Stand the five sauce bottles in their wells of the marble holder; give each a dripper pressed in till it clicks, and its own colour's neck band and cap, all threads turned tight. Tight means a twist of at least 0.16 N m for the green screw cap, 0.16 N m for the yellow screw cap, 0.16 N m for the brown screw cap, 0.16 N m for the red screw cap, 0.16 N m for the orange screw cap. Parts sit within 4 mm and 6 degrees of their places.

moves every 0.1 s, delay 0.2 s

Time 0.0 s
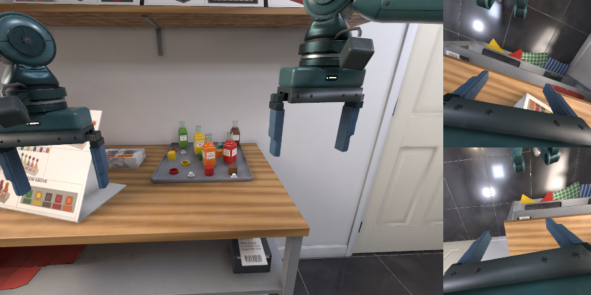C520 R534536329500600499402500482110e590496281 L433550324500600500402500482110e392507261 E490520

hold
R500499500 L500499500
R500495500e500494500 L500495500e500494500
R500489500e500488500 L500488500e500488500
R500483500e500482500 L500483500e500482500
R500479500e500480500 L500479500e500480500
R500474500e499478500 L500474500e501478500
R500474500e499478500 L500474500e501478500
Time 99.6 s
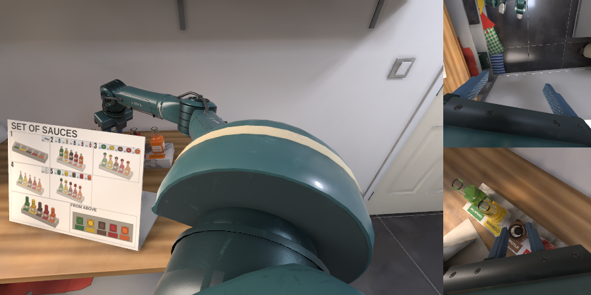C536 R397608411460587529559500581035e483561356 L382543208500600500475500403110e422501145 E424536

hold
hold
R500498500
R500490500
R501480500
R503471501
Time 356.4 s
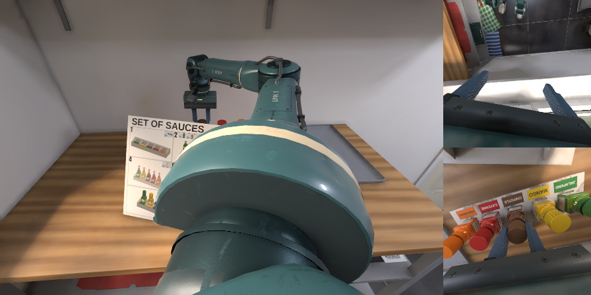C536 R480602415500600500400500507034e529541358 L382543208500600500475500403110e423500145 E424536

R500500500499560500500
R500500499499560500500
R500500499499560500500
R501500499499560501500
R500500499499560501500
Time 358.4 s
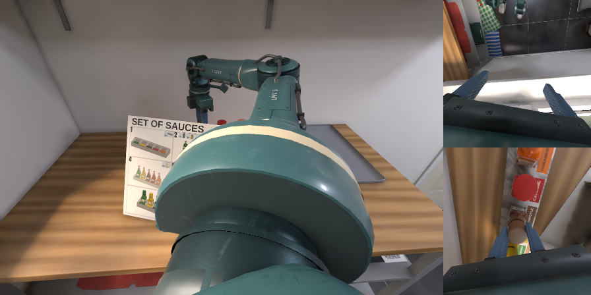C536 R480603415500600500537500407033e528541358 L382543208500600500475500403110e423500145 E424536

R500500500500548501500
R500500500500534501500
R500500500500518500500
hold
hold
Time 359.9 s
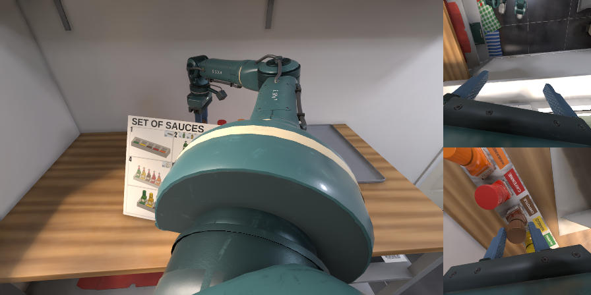C536 R480603415500600500483500402044e529541358 L382543208500600500475500403110e423500145 E424536

R500500500501441500500
R500500500500440500500
R500500500501441499500
R500500500501441499500
R500500500501440499500e501504501
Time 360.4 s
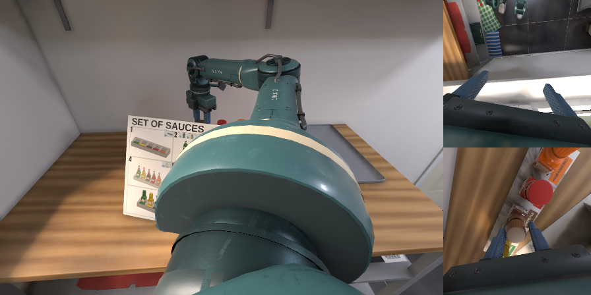C536 R480603415500600500578500437044e529540358 L382543208500600500475500403110e423500145 E424536

R500500500500441499500
R499500500500441500500
R501500500500441500500
R501500500501440500500
R500500500501441499500
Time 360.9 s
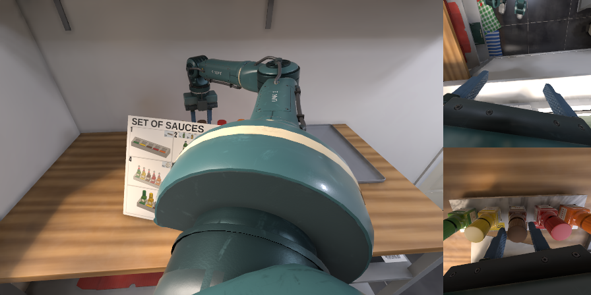C536 R480603415500600500593500537044e528541358 L382543208500600500475500403110e423500145 E424536

R500500500501440499500
R499500500500440500500
R500500500500440500500
R500500500501441499500
R500500500501440499500
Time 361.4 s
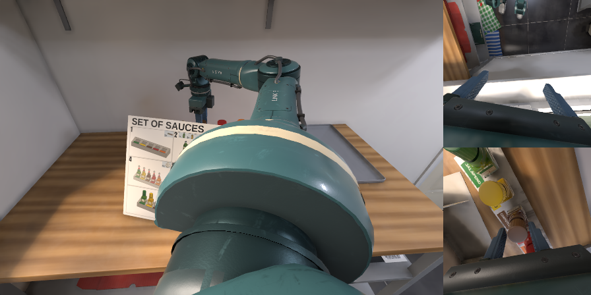C536 R480603415500600500512500599044e529541358 L382543208500600500475500403110e423500145 E424536

R500500500500440500500
R500500500500441500500
R500500500501441499500
R500500500501441499500
R500500500500440499500
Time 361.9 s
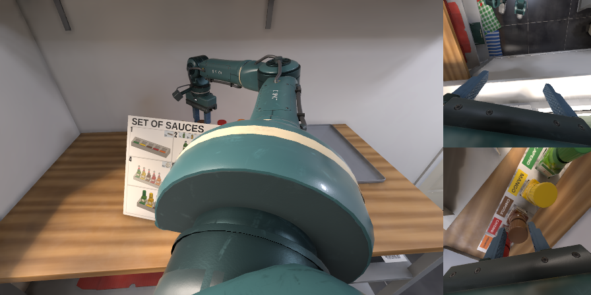C536 R480603415500600500419500559044e529541358 L382543208500600500475500403110e423500145 E424536

R500500500500441500500e501504501
R500500500500448500500
R499500500501458500483
R500500500501474499500
R500500500500489499500
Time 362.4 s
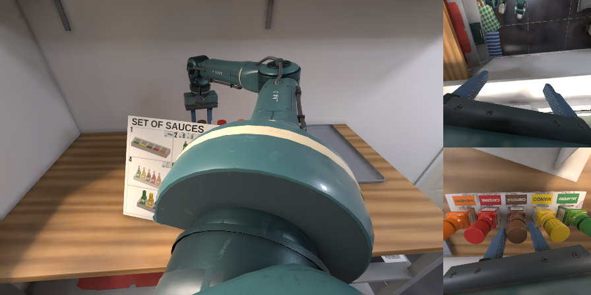C536 R480603415499600500407500464044e529542358 L382543208500600500475500403110e423500145 E424536

hold
R500500500500502500500
R501500500500520500500
R501500500500543501500
R500500500499558501490
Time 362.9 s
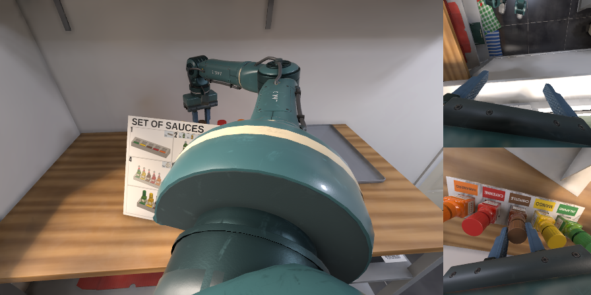C536 R480603415500600501412500453033e529542358 L382543208500600500475500403110e423500145 E424536

R500500500499562501500
R500500500499561500500
R500500500499562501500
R500500500499562501500
R500500499499562501500
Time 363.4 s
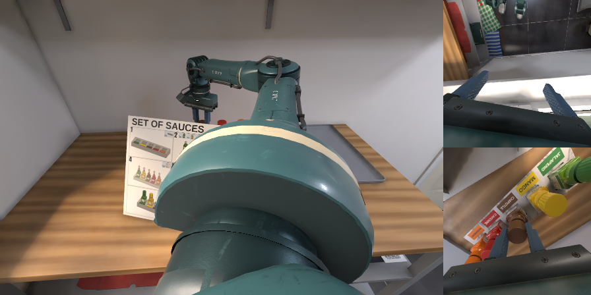C536 R480603415500600501414500551033e529541358 L382543208500600500475500403110e423500145 E424536

R500500499499562501500
R500501499499561501500
R500501499499562501500
R499501499499562501500
R499501500499562501500e500504501
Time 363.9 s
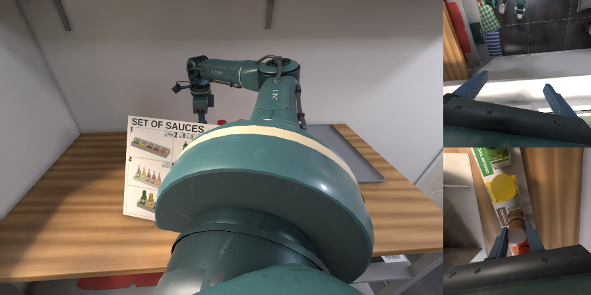C536 R480603415500600501506499600033e529541358 L382543208500600500475500403110e423500145 E424536

R499501500499561501500
R499501500499562501500
R500501499500562501500
R500501499500561501500
R500501500499562501500
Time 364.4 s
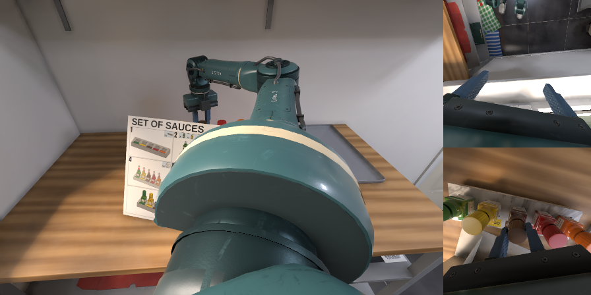C536 R480603415501600500592499539033e528542358 L382543208500600500475500403110e423500145 E424536

R500501500499562501500
R499501500499562501500
R499501500500562501500
R499501500500561501500
R500500500500552501500
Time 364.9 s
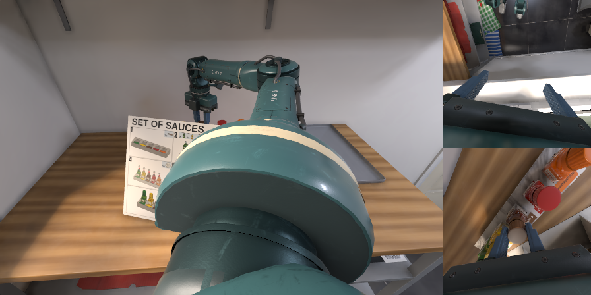C536 R480603415500600500576500436033e528541358 L382543208500600500475500403110e423500145 E424536

R500500500500540501500
R499500500500534501500
R499500500500533500500
R499500501499533500500
R500500500499532501500e500503501
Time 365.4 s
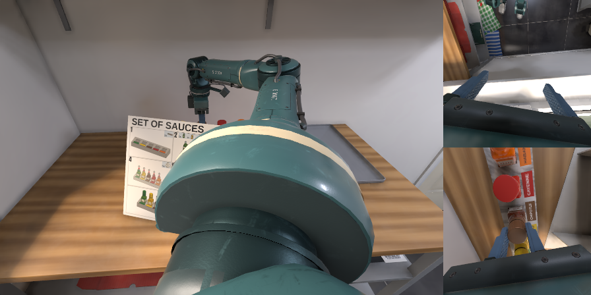C536 R480604415500600501507501400033e529540358 L382543208500600500475500403110e423500145 E424536

R501500499500523500500
R501500499500511500500
hold
R501500499
R500500500500500500500
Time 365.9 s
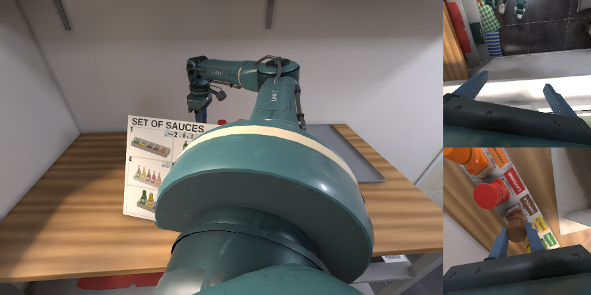C536 R480603415500600500472500404034e528541358 L382543208500600500475500403110e423500145 E424536

hold
hold
hold
R500500500500500500512
hold
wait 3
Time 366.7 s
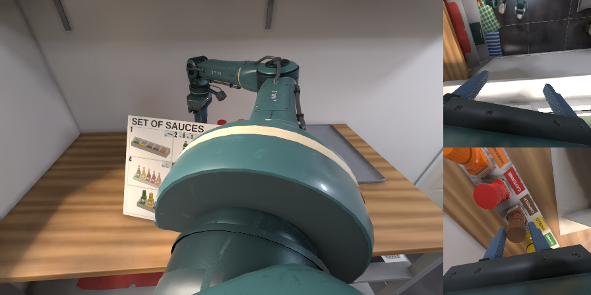C536 R480603416500600500472500404045e528541358 L382543208500600500475500403110e423500145 E424536

R501494499500501500500
R501485499
R502479497500501500500
R501479495500500500540
R503477488500500500540
R505473479500500500540
R506470470500500500532
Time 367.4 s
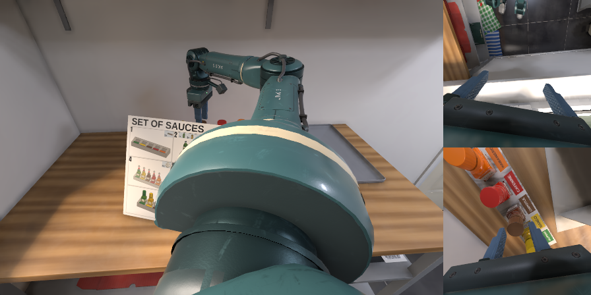C536 R480596414500600500471500404049e530539358 L382543208500600500475500403110e423500145 E424536

R507469465
R506473467
R505479473
R503488483
R502495493
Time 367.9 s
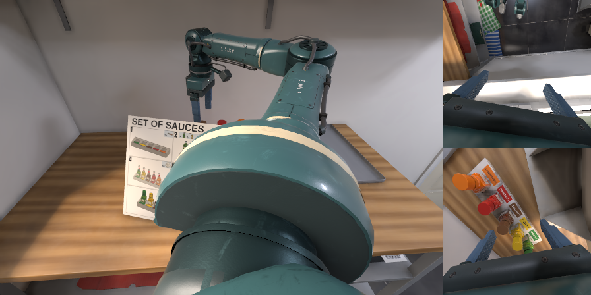C536 R483582400500600501471501404090e541531352 L382543208500600500475500403110e423500145 E424536

Re500504501
R500500500
hold
hold
hold
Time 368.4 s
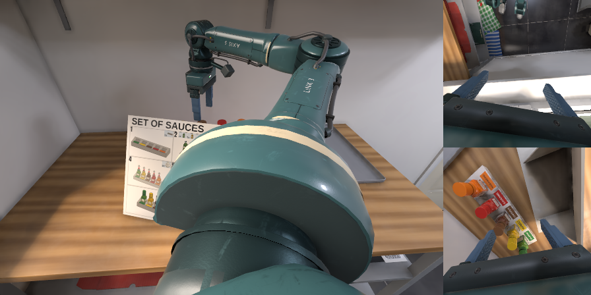C536 R484578395500600500471500404090e544530350 L382543208500600500475500403110e423500145 E424536

hold
hold
hold
hold
hold
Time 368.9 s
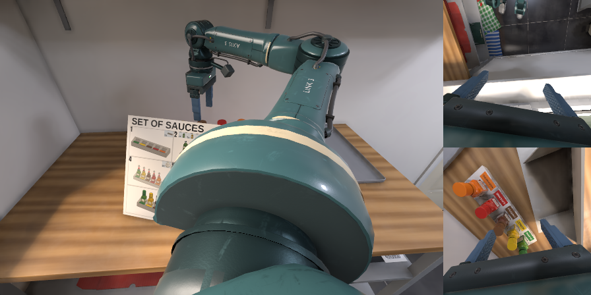C536 R484578396500600500471500404090e544530350 L382543208500600500475500403110e423500145 E424536

hold
hold
hold
hold
hold
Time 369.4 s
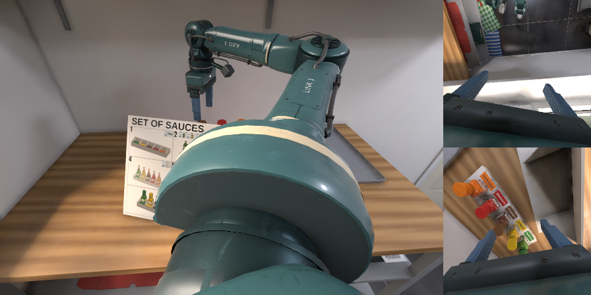C536 R484578396500600500471500404090e544530350 L382543208500600500475500403110e423500145 E424536

done
